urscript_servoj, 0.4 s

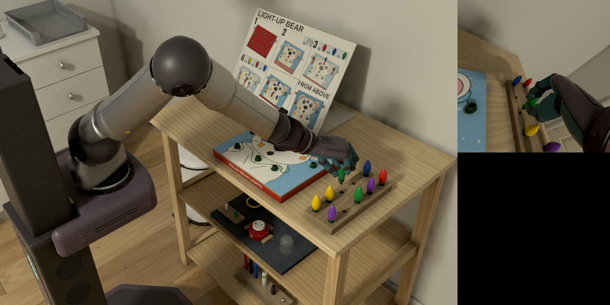R joints 69 48 46 110 34 -33 -59, 549 -305 90, 26 -20 -94, 80 -51 33, 12, tips 14 32 124, 25 59 125, 7 60 125, -10 40 62, -21 39 56. Torso joints 620. Base. Camera -244 -885 876, 48 64 -60, 77 -63 -5
servoj([1.2101, 0.8392, 0.8093, 1.9247, 0.5866, -0.5758, -1.0307])
rq_move(222)
set_thumb([0.014, 0.032, 0.124])
set_index([0.025, 0.059, 0.125])
set_middle([0.007, 0.060, 0.125])
set_ring([-0.010, 0.040, 0.062])
set_little([-0.021, 0.039, 0.056])
set_torso([0.620])
set_base([0.000, 0.000, 0.0000])

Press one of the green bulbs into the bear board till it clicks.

servoj([1.0036, 0.7031, 0.7985, 1.9668, 0.9502, -0.5727, -1.1784])
rq_move(255)
set_thumb([0.017, 0.048, 0.119])
set_index([0.023, 0.049, 0.122])
set_middle([0.006, 0.054, 0.122])
set_ring([-0.010, 0.040, 0.058])
set_little([-0.021, 0.040, 0.053])
